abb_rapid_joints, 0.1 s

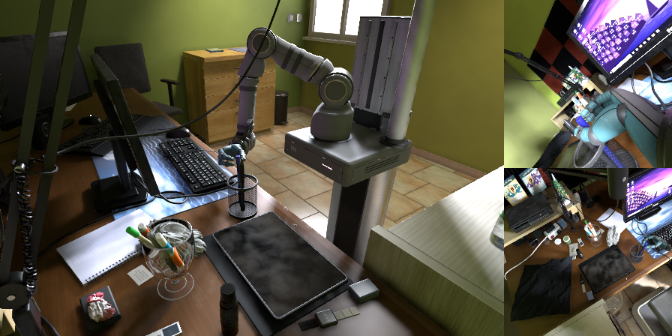R joints 47 56 10 122 94 86 -85, 423 4 145, 13 99 8, 99 -13 3, 20, tips 12 23 104, 18 55 105, 3 56 105. Torso joints 512. Camera 799 670 519, -48 -75 -46, -84 54 0
MoveAbsJ [46.8,55.5,10.4,121.6,93.6,86.0,-85.5], vmax, fine, tool0;
g_MoveTo 20.1;
Set_thumb [12.2,22.5,104.2];
Set_index [18.1,54.9,104.9];
Set_middle [3.5,55.5,104.8];
Set_torso [512.0];

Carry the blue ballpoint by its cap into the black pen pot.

MoveAbsJ [47.9,54.8,9.3,120.5,91.9,87.0,-83.5], vmax, fine, tool0;
g_MoveTo 51.6;
Set_thumb [12.2,4.5,104.2];
Set_index [18.1,73.9,104.9];
Set_middle [3.5,73.5,104.8];
